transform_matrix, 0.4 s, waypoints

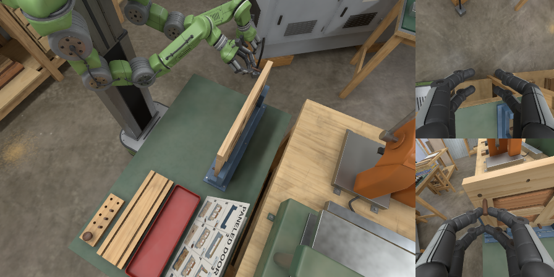R 572 170 276, 85 8 -52, -3 -98 -20, 4, tips 18 -9 146, 18 12 146, -18 6 145, -18 -5 145. L 495 394 169, 26 25 -93, 97 -7 25, 35, tips 19 25 146, 18 -26 147, -18 -26 147, -18 25 147. Base. Camera 712 -497 972, -19 38 -91, 88 47 1
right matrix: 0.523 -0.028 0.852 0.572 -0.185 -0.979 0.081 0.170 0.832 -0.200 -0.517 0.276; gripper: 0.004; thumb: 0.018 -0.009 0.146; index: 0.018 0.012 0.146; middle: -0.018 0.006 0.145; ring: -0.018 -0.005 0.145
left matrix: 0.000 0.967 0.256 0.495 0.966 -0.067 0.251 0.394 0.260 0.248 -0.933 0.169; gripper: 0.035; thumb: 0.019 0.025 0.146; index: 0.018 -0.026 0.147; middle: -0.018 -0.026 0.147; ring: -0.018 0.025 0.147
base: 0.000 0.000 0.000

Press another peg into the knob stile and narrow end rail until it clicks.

right matrix: 0.503 -0.012 0.864 0.576 -0.154 -0.985 0.076 0.180 0.850 -0.172 -0.497 0.278; gripper: 0.000; thumb: 0.018 0.003 0.141; index: 0.018 -0.005 0.139; middle: -0.018 -0.008 0.138; ring: -0.018 0.009 0.138
left matrix: 0.000 0.966 0.257 0.495 0.966 -0.067 0.251 0.393 0.260 0.248 -0.933 0.169
